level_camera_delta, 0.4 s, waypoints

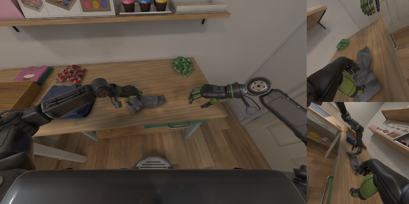R 221 426 294, -29 95 9, -91 -31 27, 52, tips 15 13 124, 21 80 125, 4 81 126, -12 81 122, -28 82 109. L -109 497 360, 8 99 8, -81 11 -58, 47, tips 15 -16 124, 21 -78 125, 4 -78 125, -13 -79 122, -27 -81 109. Base. Head 0 54. Camera 1419, 0 81 58, 100 0 0

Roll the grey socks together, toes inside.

R500500500500500500499t501500500i500500500m500500500r500500500l500499501 L474491482509494487501t500501500i500500500m500500500r500500500l500500500 E501500
